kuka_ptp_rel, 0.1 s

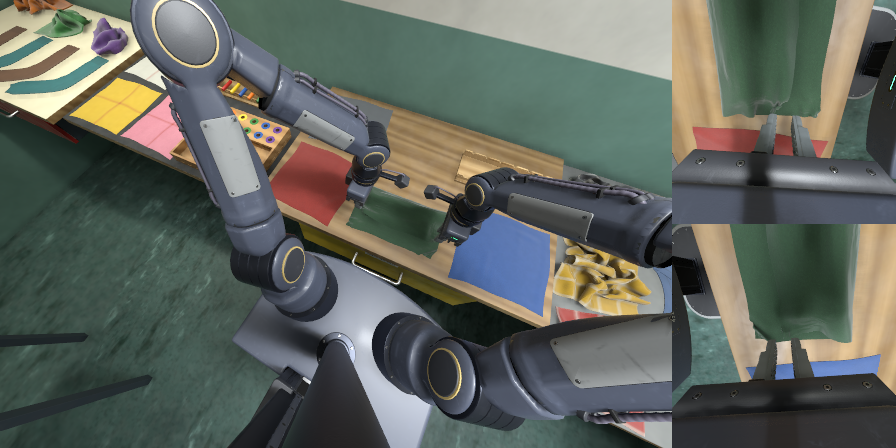R joints -14 26 10 120 -32 47 -46, 358 -106 886, 0 0 -100, 100 6 0, 18. L joints 12 25 37 125 -44 52 -31, 343 131 887, 0 0 -100, -100 -6 0, 18. Torso joints 474. Base. Head 30 66. Camera 23 30 1464, 35 20 -91, 50 -87 0

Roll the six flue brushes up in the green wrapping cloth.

R: PTP_REL {A1 -0.52, A2 1.14, A3 0.14, A4 -1.63, A5 0.18, A6 0.72, A7 0.24}
R: GRIP(57.8)
L: PTP_REL {A1 -0.96, A2 1.24, A3 -0.21, A4 -1.27, A5 -0.27, A6 0.53, A7 0.56}
L: GRIP(58.4)
